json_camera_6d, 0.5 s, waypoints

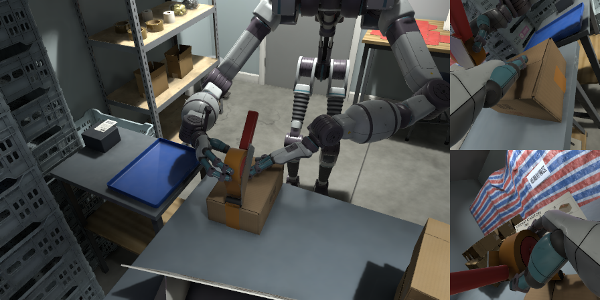R 32 46 1046, 86 45 -23, -40 33 -85, 98, tips 23 0 153, 31 120 154, 6 119 155. L 187 111 1218, -15 87 48, 97 4 24, 33, tips 73 -128 92, 37 -175 122, 5 -187 128. Base. Camera 913, -5 -79 -62
{"right": {"position": [0.032, 0.046, 1.046], "rotation": [0.303, -0.830, -0.468, -0.403, 0.334, -0.852], "gripper": 0.098, "thumb": [0.023, 0.000, 0.153], "index": [0.031, 0.120, 0.154], "middle": [0.006, 0.119, 0.155]}, "left": {"position": [0.187, 0.111, 1.218], "rotation": [-0.189, -0.500, 0.846, 0.971, 0.036, 0.238], "gripper": 0.033, "thumb": [0.073, -0.128, 0.092], "index": [0.037, -0.175, 0.122], "middle": [0.005, -0.187, 0.128]}, "base": [0.000, 0.000, 0.000]}

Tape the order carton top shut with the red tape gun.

{"right": {"position": [0.041, 0.040, 1.061], "rotation": [0.293, -0.825, -0.484, -0.401, 0.353, -0.845], "gripper": 0.084, "thumb": [0.027, 0.042, 0.150], "index": [0.029, 0.088, 0.155], "middle": [0.006, 0.105, 0.155]}, "left": {"position": [0.229, 0.107, 1.193], "rotation": [-0.205, -0.499, 0.842, 0.971, 0.004, 0.239], "gripper": 0.033, "thumb": [0.073, -0.128, 0.092], "index": [0.037, -0.176, 0.120], "middle": [0.006, -0.189, 0.126]}, "base": [0.000, 0.000, 0.000]}
